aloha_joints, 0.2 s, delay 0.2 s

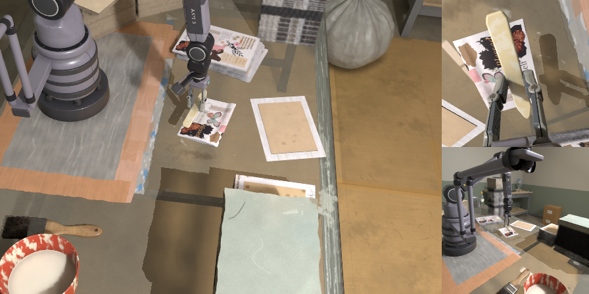R joints 8 49 122 0 8 -83, 357 -51 78, -1 0 -100, -97 26 1, 21. Camera 429 -1040 1094, 1 64 -77, 99 9 8
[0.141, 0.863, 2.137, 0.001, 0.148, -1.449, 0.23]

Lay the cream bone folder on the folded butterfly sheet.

[0.091, 0.913, 2.083, 0.002, 0.154, -1.426, 0.09]
